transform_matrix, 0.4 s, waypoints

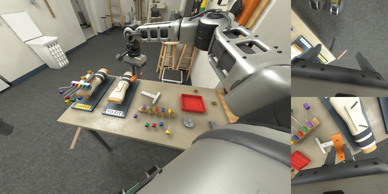R 544 -235 962, 0 0 -100, 90 44 0, 25. L 334 227 1095, 0 0 -100, 0 100 0, 110. Base. Head -31 47. Camera 108 -41 1288, 59 -35 -73, -51 -86 0
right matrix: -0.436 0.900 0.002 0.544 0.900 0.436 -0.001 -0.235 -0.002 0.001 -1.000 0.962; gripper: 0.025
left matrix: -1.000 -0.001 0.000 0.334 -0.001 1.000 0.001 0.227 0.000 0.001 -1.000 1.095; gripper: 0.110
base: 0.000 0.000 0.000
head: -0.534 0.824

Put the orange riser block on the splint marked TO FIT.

right matrix: -0.733 0.680 -0.005 0.544 0.680 0.733 0.001 -0.177 0.004 -0.002 -1.000 0.985; gripper: 0.012
